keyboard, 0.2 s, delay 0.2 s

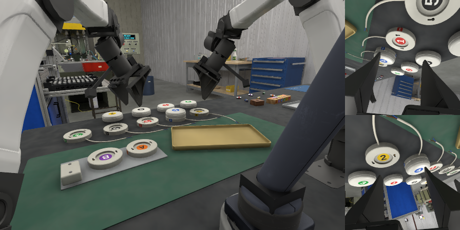R 122 151 686, -57 82 2, -25 -15 -96, 75. L -137 147 596, 43 85 32, -72 10 69, 75. Camera 230, -1 31 95, 100 3 0

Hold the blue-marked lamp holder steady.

R> a15 f5 w1 i3 q6 j5 L> d28 f10 w21 i5 e9 l2
